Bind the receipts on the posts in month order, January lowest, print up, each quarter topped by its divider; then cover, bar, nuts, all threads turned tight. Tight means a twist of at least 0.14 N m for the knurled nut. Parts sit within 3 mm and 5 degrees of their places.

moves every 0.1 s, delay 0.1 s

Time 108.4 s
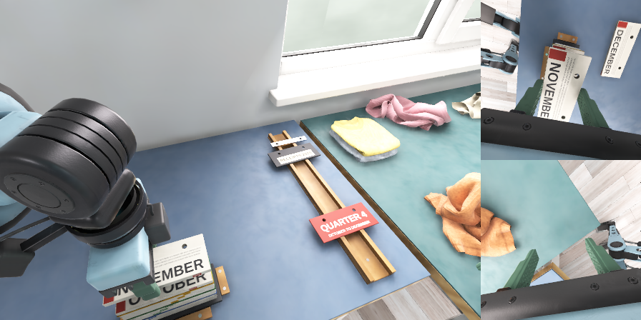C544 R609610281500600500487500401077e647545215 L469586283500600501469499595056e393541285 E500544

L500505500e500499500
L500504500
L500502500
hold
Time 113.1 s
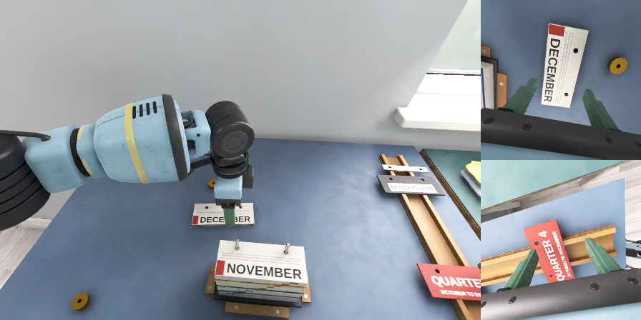C544 R609609281500600500487500401077e648545212 L497611327500600500506500600075e427553298 E500544

B500500520
hold
hold
hold
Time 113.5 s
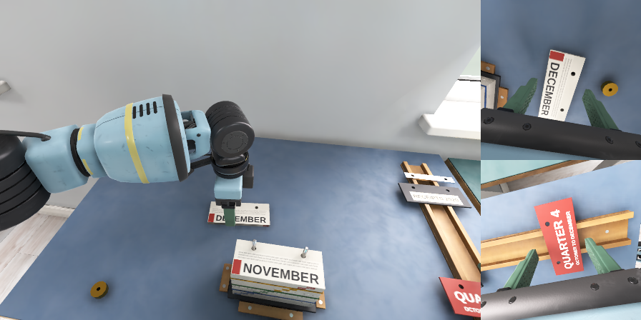C544 R609609281500600500487500401077e647545214 L497611327500600500506500600075e425553296 E500544

hold
hold
L501502500
L503505500
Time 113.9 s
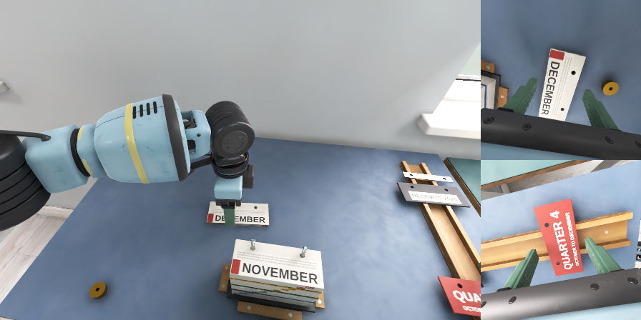C544 R609609281500600500487500401077e647545214 L497611327500600500506500600075e425553296 E500544

L503507500
L502508500
L501509500
L500510500
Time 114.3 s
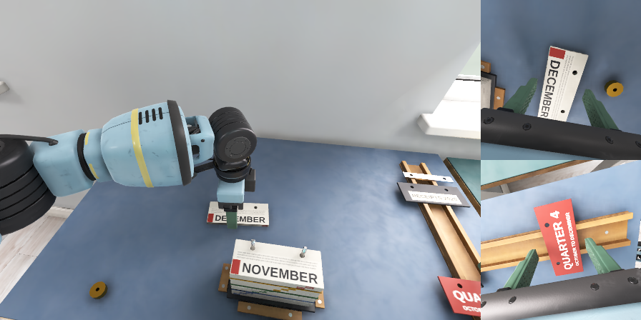C544 R609609281500600500487500401077e647545214 L498615327500600500506500600075e426555296 E500544

L500508500
L500504500
hold
L500500500500500500475
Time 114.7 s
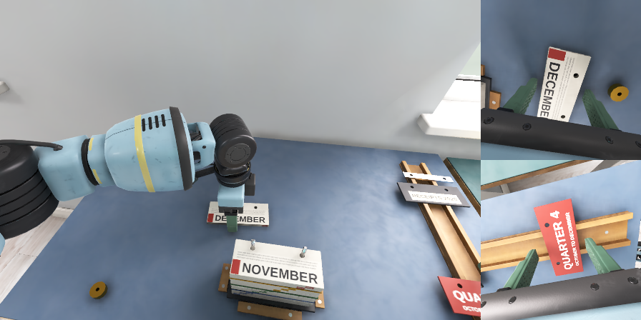C544 R609609281500600500487500401077e647545214 L498617327500600500506500600075e427557296 E500544

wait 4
L500500500500500500493
hold
hold
L502494497
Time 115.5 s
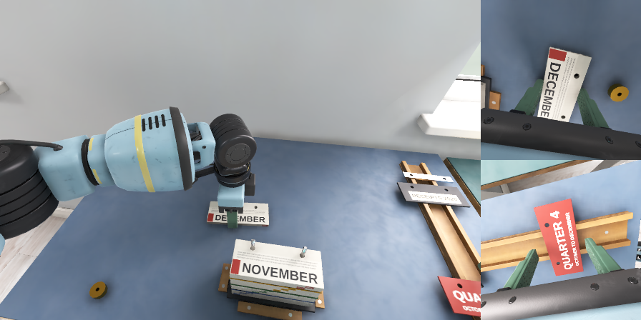C544 R609609281500600500487500401077e647545214 L498617327500600500506500600056e427557296 E500544

L505485492500501500500
L512470483500502500500
L519458473500503500500
L524453467500504500500e514474504
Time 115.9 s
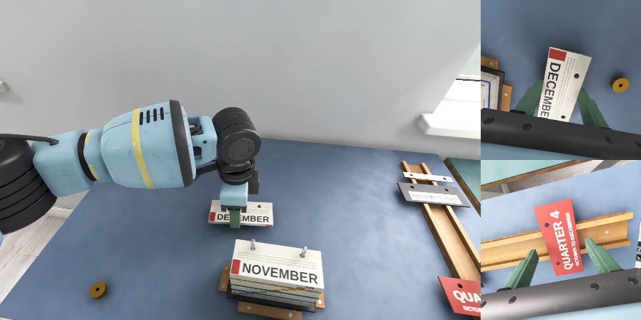C544 R609609281500600500487500401077e647545214 L500610323500600500507500600056e427554296 E500544

L526453463500505500500
L525456464500505500500
L522461468499504500500
L515474479499503500500
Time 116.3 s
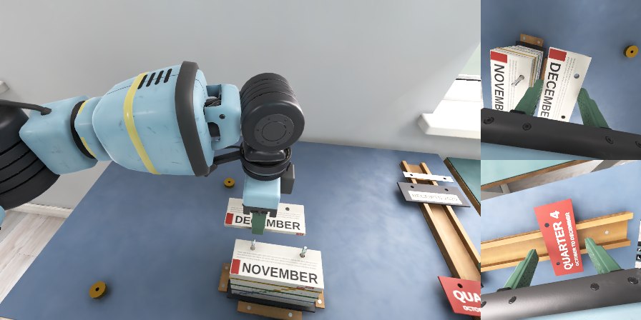C544 R609609281500600500487500401077e647545214 L511590307500600501514499599056e434543298 E500544

L508487489
L503495496
hold
hold
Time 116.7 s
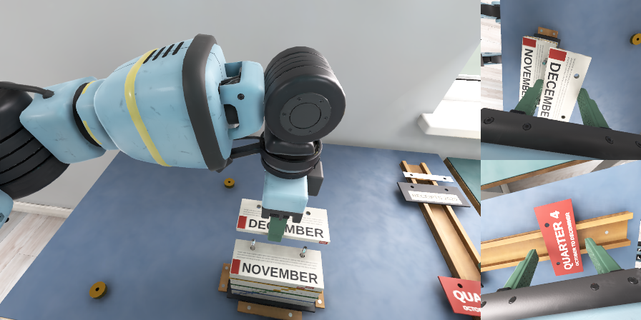C544 R609609281500600500487500401077e647545214 L515582301500600500517500599056e439539298 E500544

hold
L498501496
L497501489
L496502479501499500500
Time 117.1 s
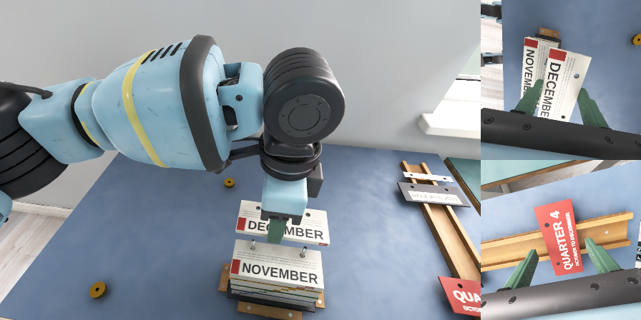C544 R609609281500600500487500401077e647545214 L515582300500600500517500599056e438539298 E500544

L494504472501499501500e495500500
L494505476e496500500
L497503485e498500500
L499502494
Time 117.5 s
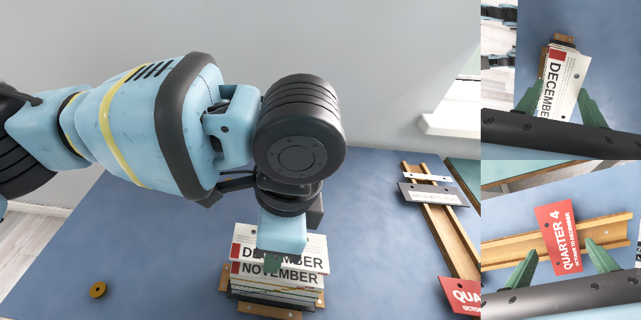C544 R609609281500600500487500401077e647545214 L513584290500600502516498599056e437540298 E500544

hold
L500500500
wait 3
L501501500499500499500
L501503500
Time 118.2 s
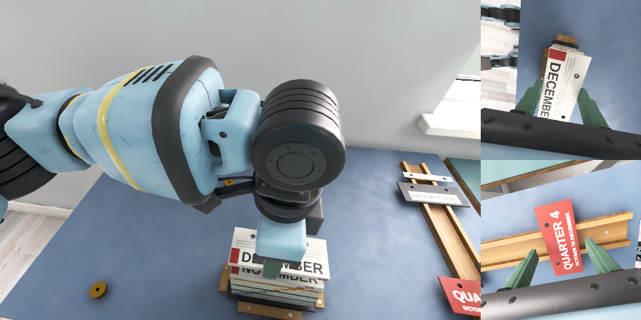C544 R609609281500600500487500401077e647545214 L512585289500600501516499599056e436540298 E500544

L500504500
L500505500
L500504500
L500502500
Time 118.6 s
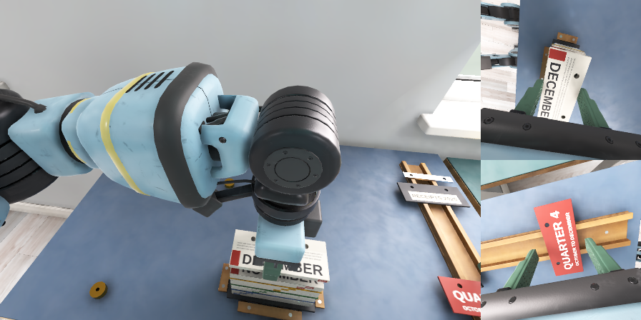C544 R609609281500600500487500401077e647545214 L513587289500600500516500599056e436541298 E500544

hold
hold
R501505499 L500505500
R502510499499500500500 L500510500
R501512499 L500511500
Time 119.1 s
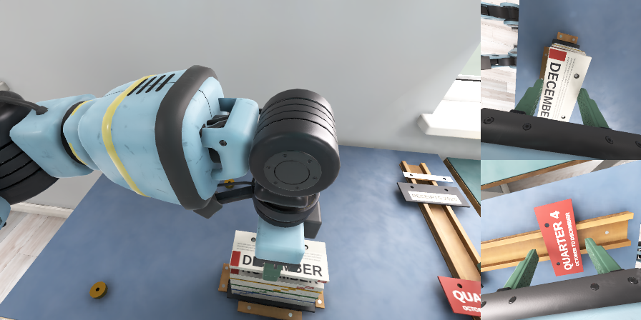C544 R609610281500600500487500401077e647545214 L513588289500600501516499599056e436542298 E500544

R500512500 L500510500
R500508500 L500507500
R500504500 L500504500
hold
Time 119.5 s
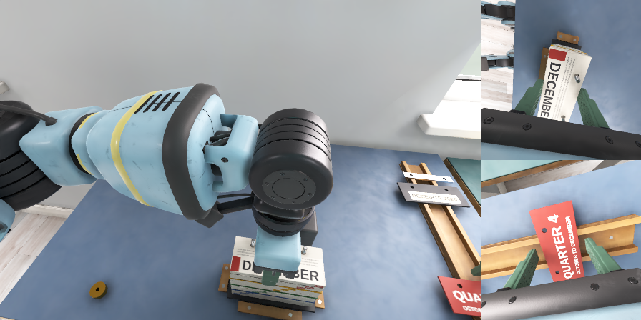C544 R610615281500600499487499401077e647545215 L513592289500600501516499599056e436545298 E500544

hold
hold
R500500500500500500475 L500501500500500500514
hold
hold
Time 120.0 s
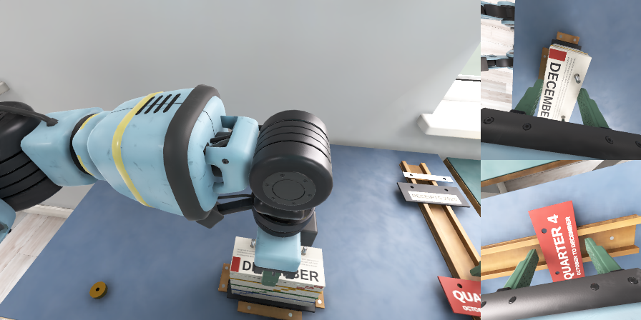C544 R610615281500600499487499401072e647545215 L513592289500600501516499599062e436545298 E500544

hold
hold
R500500500500500500493
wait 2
R495487501 L499490500500499500500
R486474503 L496480499500497500500
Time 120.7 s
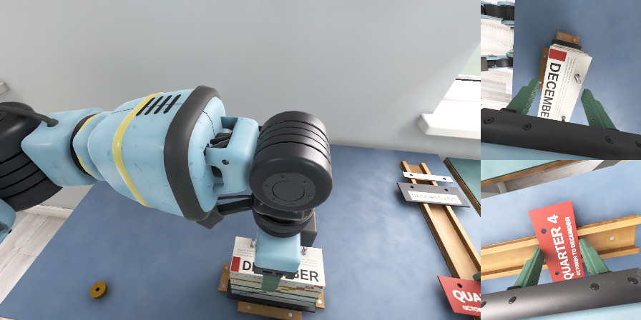C544 R609615281500600499487499401058e647545215 L513592289500600500516500599070e436545298 E500544

R467469507 L485478499500490500500
R449469511 L471482499500481500475
R438471514499501500500 L454488499500470500500e456490494
R434473515 L441493498499460500500e441491488
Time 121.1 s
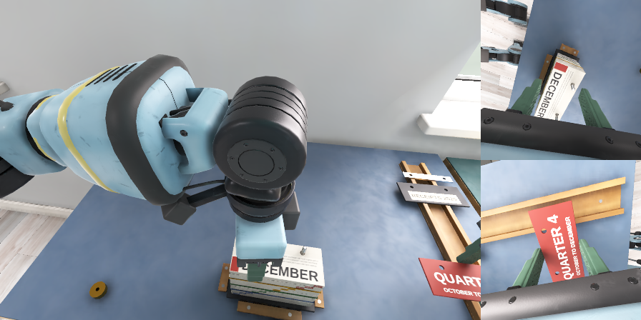C544 R592601285501600499486500401058e646543226 L503583288500600501494499600055e429541298 E500544

R433474514e475479569 L435496498499456500500e436498482
R433474514e466476567 L434499497500455500500e435502475
R434474514e459476563 L434505497500455500500e434503467
R433474515e452477559 L435513497499456501500e436506461
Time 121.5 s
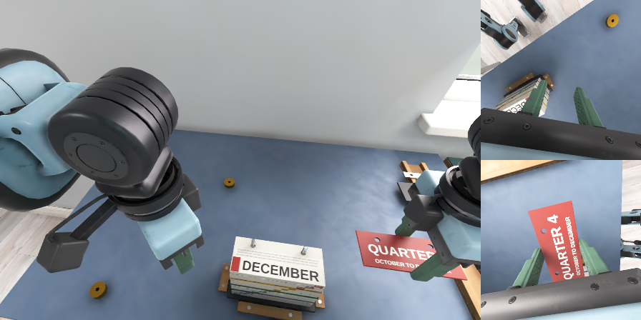C544 R563589291501600499486499401058e635534256 L475582288501600501433500574045e402539290 E500544

R432480515e446480553 L440528497499459501500
R432487515501501500500e442484547 L446540498500462501500
R436497513e443491539 L450547498500465500500
R444504512e449498530 L455546497500470500500
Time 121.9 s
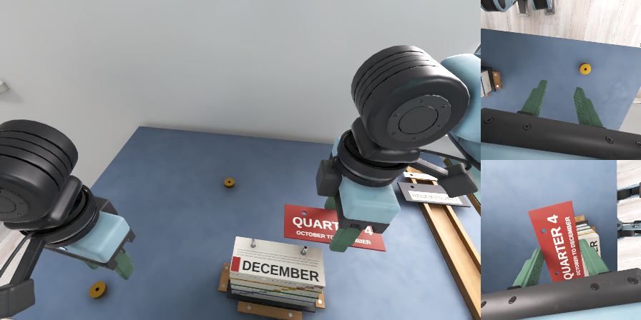C544 R533581298502600500484500401058e611525281 L449596287500600500402500521045e376545271 E500544

R462507508e465500518 L469534498500480501500
R480506504500500501500 L483521499500489501500
R494503502 L494510500500495500500
R499501501
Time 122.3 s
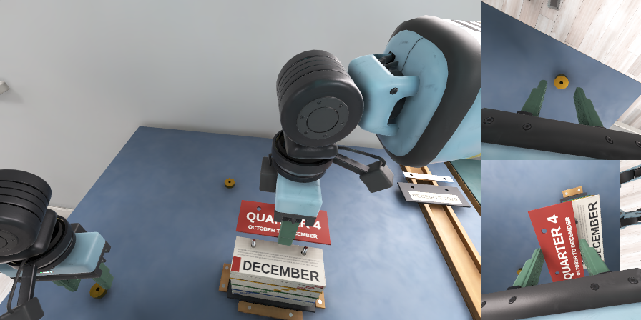C544 R519584301502600500484500401058e595524290 L437609286500600500400500493045e366551256 E500544

hold
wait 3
R501500500
R501500500
R501500500
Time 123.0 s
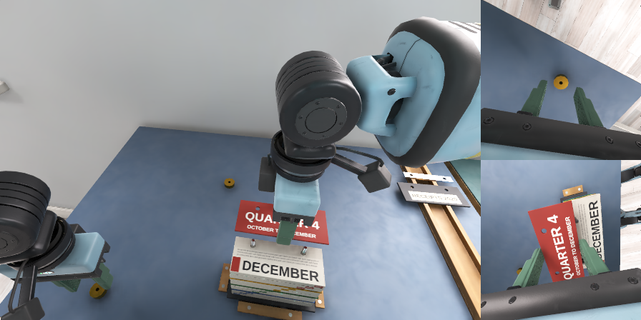C544 R519584301501600500484500401058e595525290 L437610286500600500400500493045e366551256 E500544

hold
hold
R499500495
R498500489
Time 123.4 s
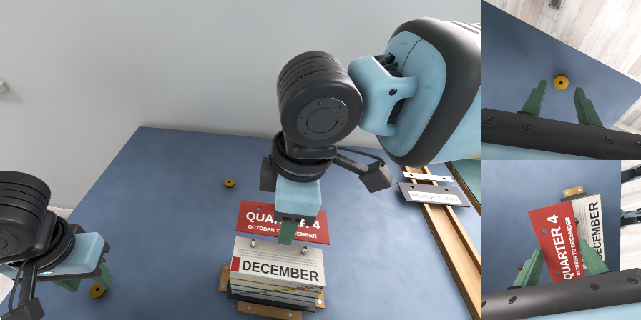C544 R519584301501600500484500401058e595525290 L437610286500600500400500493045e366551256 E500544

R496502479500499500500
R494504472
R495504477
R497503486
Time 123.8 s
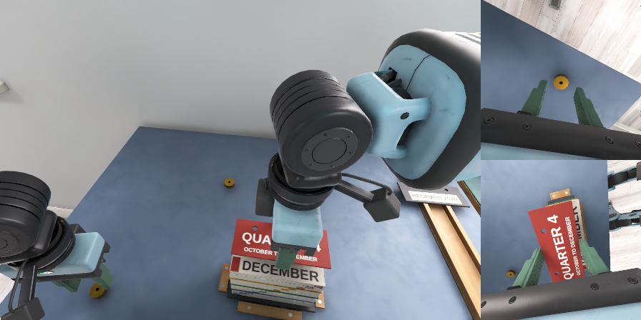C544 R517585291502600500485501401058e594525290 L437610286500600500400500493045e366551256 E500544

R499502494
hold
R500500500
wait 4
R499500500
hold
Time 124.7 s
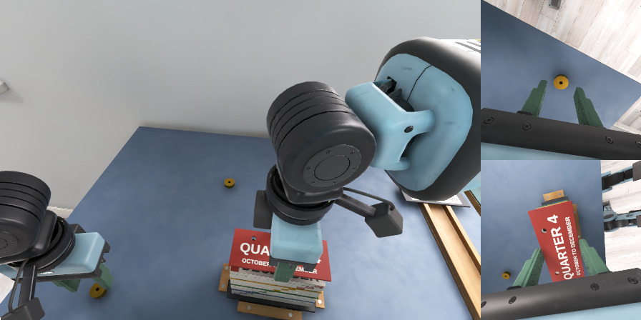C544 R517586289501600500485500401058e593525291 L437610286500600500400500493045e366551256 E500544

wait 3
R500501501
R500502501
R500504500
R500504500
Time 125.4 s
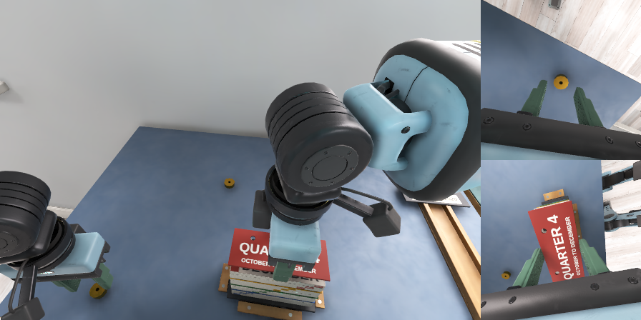C544 R516586289501600500485500401058e593525291 L437610286500600500400500493045e366551256 E500544

R500504500
R500503500
R500502500
hold
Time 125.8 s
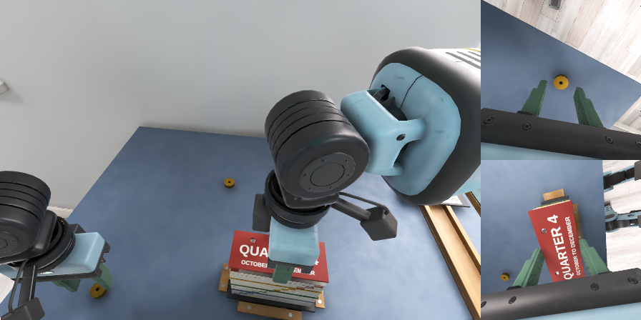C544 R516588289501600500485500401058e593526291 L437610286500600500400500493045e366551256 E500544

hold
R500506500
R500510500e499503501
R500509500e499500500
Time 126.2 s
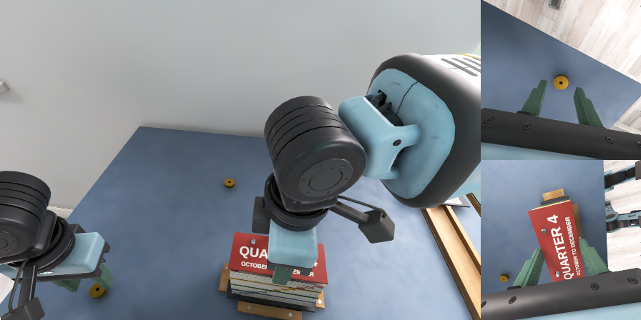C544 R516590289501600500485500401058e593527291 L437610286500600500400500493045e366551256 E500544

R500505500501500500514
hold
R500500500500500500500
hold
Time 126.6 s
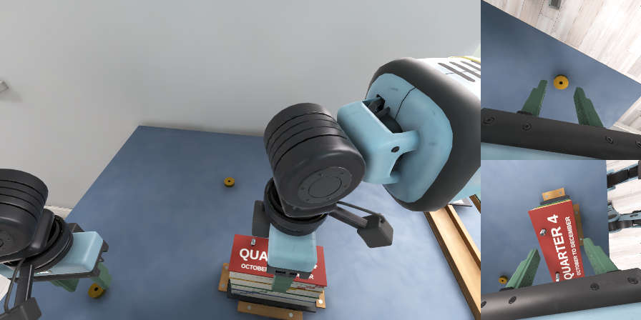C544 R516591289501600501485501401072e592526291 L437608286500600500400500493045e366550256 E500544

hold
hold
R504491502 L501500500
R511482505
R526481513
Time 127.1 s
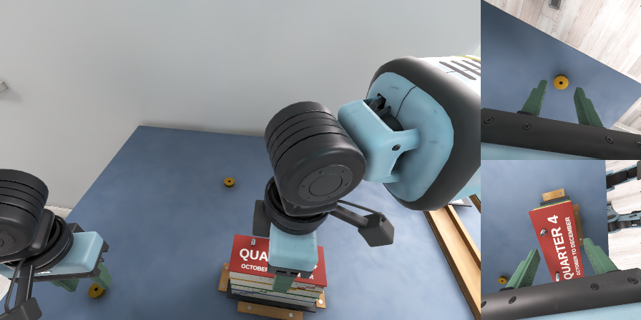C544 R517589289502600500485501401072e593525290 L437609286500600500400500493045e366550256 E500544

R541486520500499500495
R551493525e546504475
R557500527e546507471
R558506528e543512470
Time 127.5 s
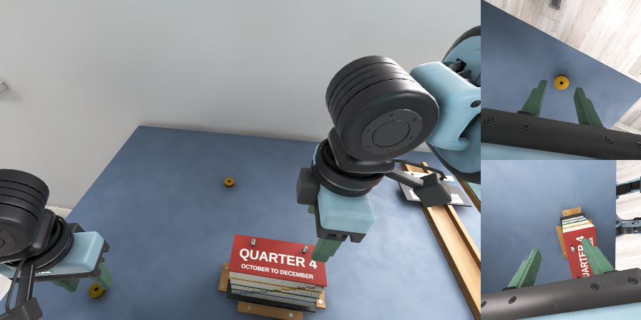C544 R533583297501600500486500401067e609525282 L437609286500600500400500493045e366550256 E500544

R559511529e537515471
R559514529500499500500e531513472
R559516528
R558517528
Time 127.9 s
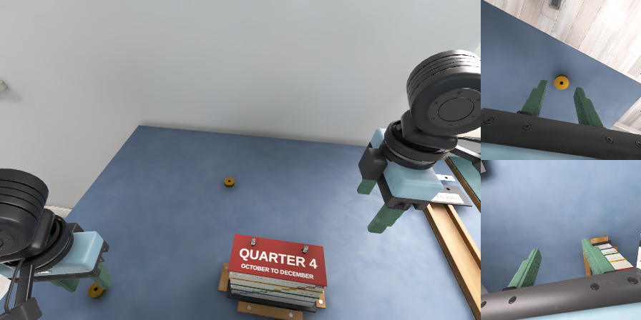C544 R559587309500600500487500401067e625530269 L437608286500600500400500493045e366550256 E500544

R558517528
R558517528e512508486
R558517529e507506490
R557517529501499500500e504506495
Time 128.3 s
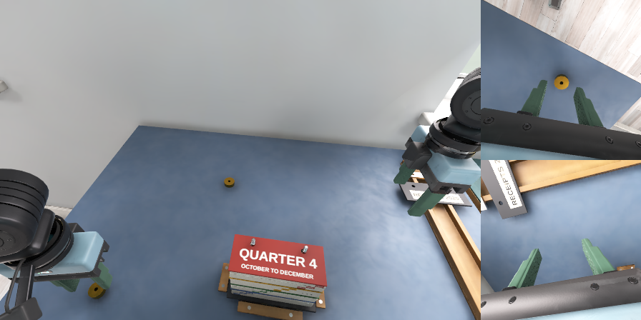C544 R585595321500600499487499401067e633536261 L437608286500600500400500493045e366550256 E500544

R557519528
R553520526
R545521523
R529516516
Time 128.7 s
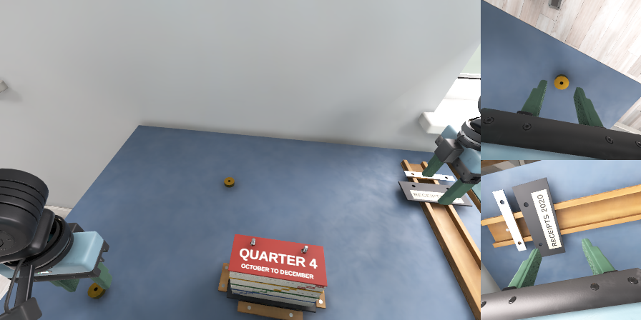C544 R610603333499600499488499401067e634539260 L437608286500600500400500493045e366550256 E500544

R514509509
R504503505
R500501502
hold
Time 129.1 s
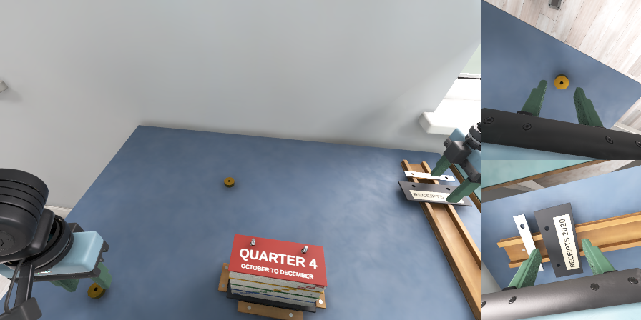C544 R619607338500600500488499401067e632542262 L437608286500600500400500493045e366550256 E500544

hold
R499506500
R498511500500499500500
R498513500
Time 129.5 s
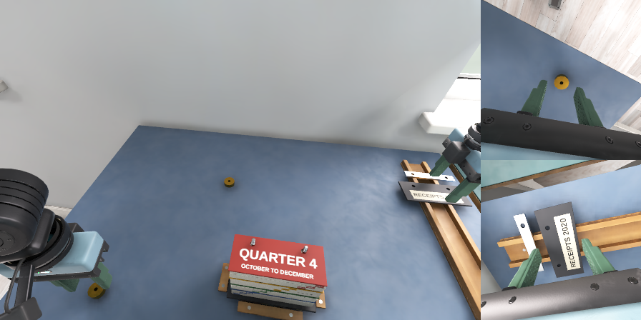C544 R619608338500600500488500401067e632542262 L437608286500600500400500493045e366550256 E500544

R499511500
R499508500
R500504500
R500502500
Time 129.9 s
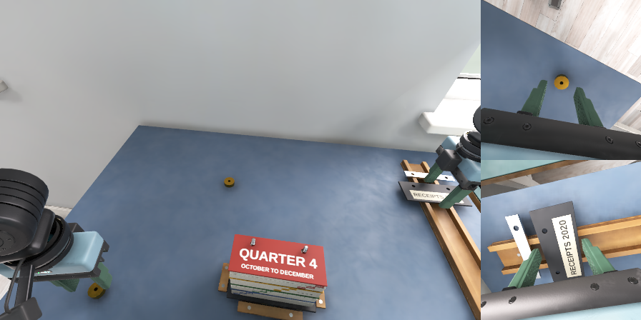C544 R619613338500600500489500401067e632544263 L437608286500600500400500493045e366550256 E500544

hold
hold
R500500500500500500485
hold
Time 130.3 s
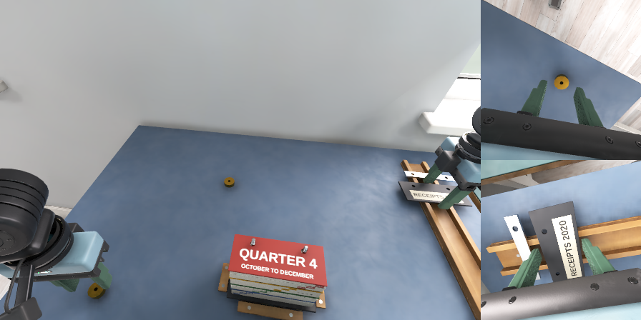C544 R619614338500600500489500401067e632544263 L437608286500600500400500493045e366550256 E500544

hold
hold
R500500500500500500493
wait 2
R495488498e501493499
R487476495e503487495
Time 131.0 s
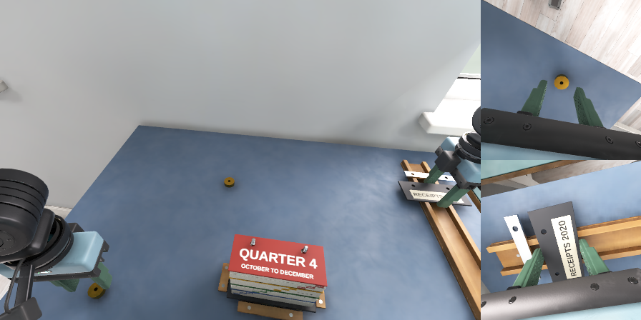C544 R619614338500600500489500401058e632544263 L437608286500600500400500493045e366550256 E500544

R470471489
R454473482
R442475479500501500500
R437478477e496489505
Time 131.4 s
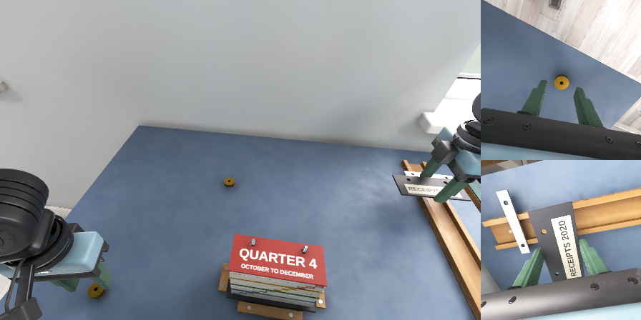C544 R606603333500600500489500401058e633539261 L437608286500600500400500493045e366550256 E500544

R435480476e491488512
R434480476e486487516
R435480476499501500500
R435479475
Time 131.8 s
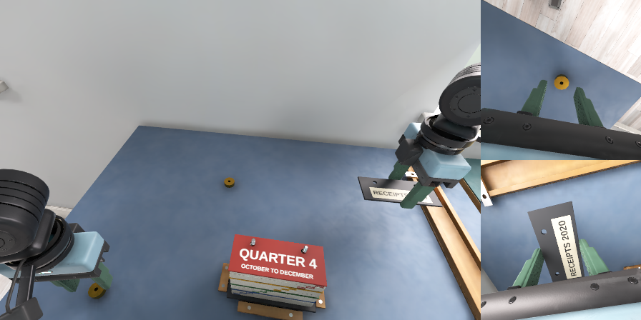C544 R578594323501600501488501401058e630535265 L437609286500600500400500493045e366550256 E500544

R435480475
R435482476e467484528
R435487477e463483528
R436492476499501501500e458487528
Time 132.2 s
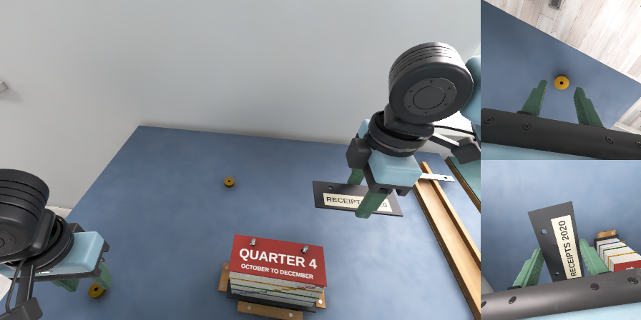C544 R549585312501600501487501401058e618529276 L437608286500600500400500493045e366550256 E500544

R440497477e456492526
R447499480e458492521
R465500487e472496513
R482499493
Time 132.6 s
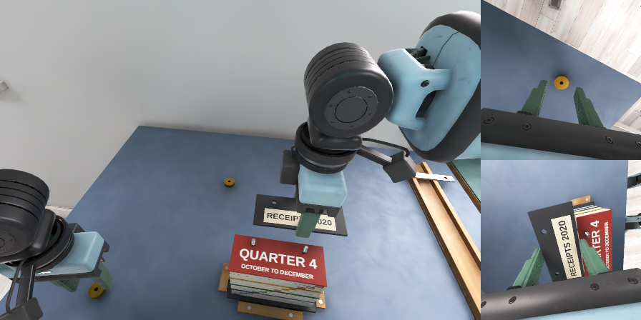C544 R523583302501600500486500401058e599524288 L437608286500600500400500493045e366550256 E500544

R494500497
R499501500
hold
hold
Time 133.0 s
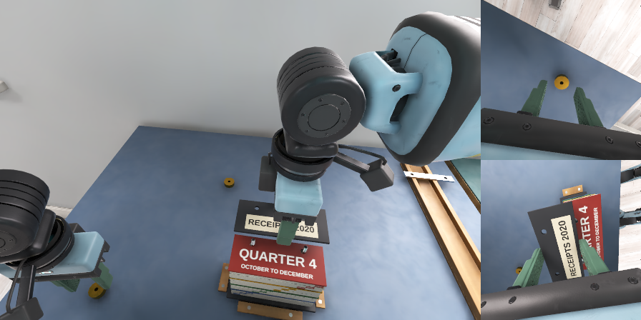C544 R518583300501600500486500401058e595524290 L437609286500600500400500493045e366551256 E500544

R499500496
R499500489
R497502480
R496504473
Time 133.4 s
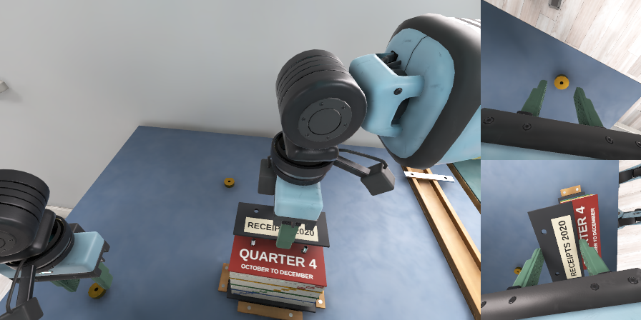C544 R518583298501600500486500401058e595524289 L437609286500600500400500493045e366551256 E500544

R496504477
R498503486
R499502494
hold
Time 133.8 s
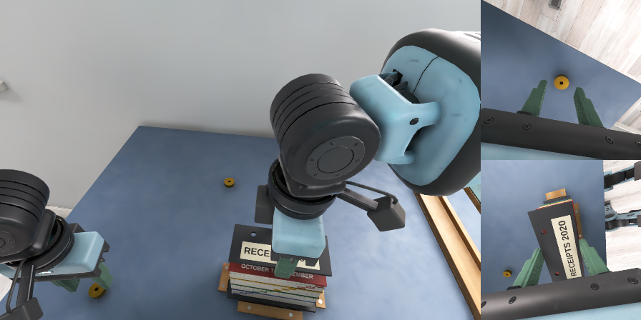C544 R517585289501600500486500401058e594524290 L437609286500600500400500493045e366551256 E500544

hold
hold
R501501500
R501502499499501501500
R500503499
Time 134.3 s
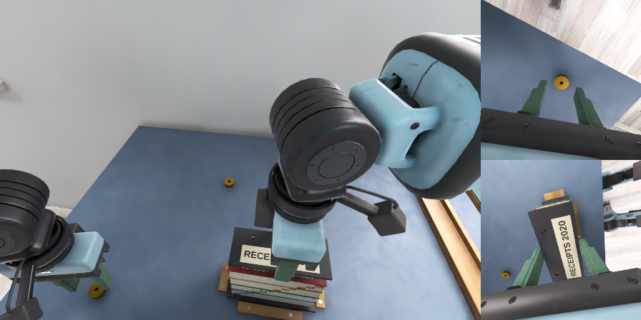C544 R517585288500600500486500401058e594524290 L437609286500600500400500493045e366550256 E500544

R500504500
R500505500
R500504500
R500502500
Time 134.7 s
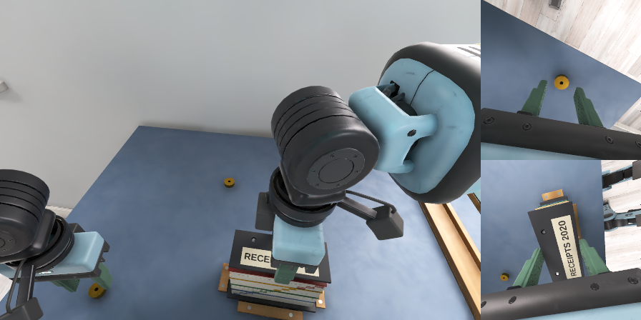C544 R517587288500600499485499401058e594525290 L437609286500600500400500493045e366550256 E500544

hold
hold
R500504500
R500508500e499499500
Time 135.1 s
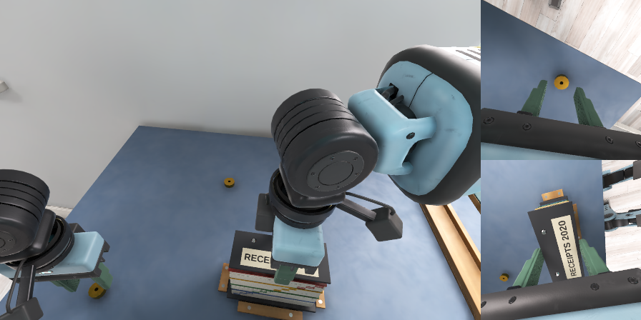C544 R517588288500600499485499401058e594526290 L437609286500600500400500493045e366550256 E500544

R500507500e500499500
R500503500500500500514e498503501
Re499501500
R500502500
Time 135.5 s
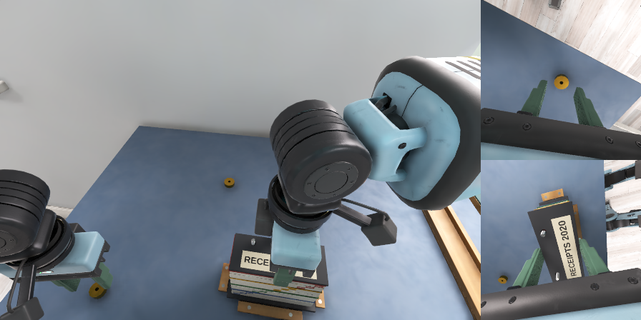C544 R517590288500600499485499401065e594527291 L437609286500600500400500493045e366551256 E500544

hold
hold
hold
hold
R504490503
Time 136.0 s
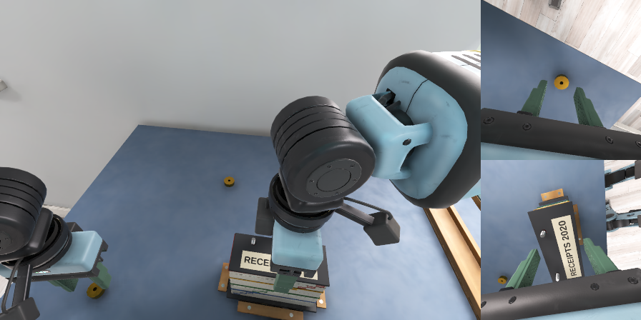C544 R517589288500600499485499401072e594525290 L437607286500600500400500493045e366550256 E500544

R512480507
R528481516
R543488526501500500464
R553495533e542505476
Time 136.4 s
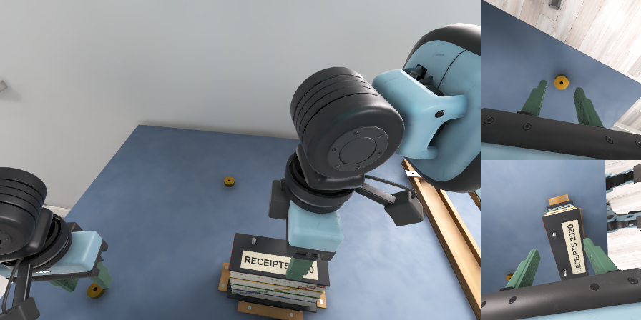C544 R523583292500600499485499401072e601523287 L437608286500600500400500493045e366550256 E500544

R557501534e540508474
R559507535500500499500e535512475
R559512535e531515476
R558514536e526514478
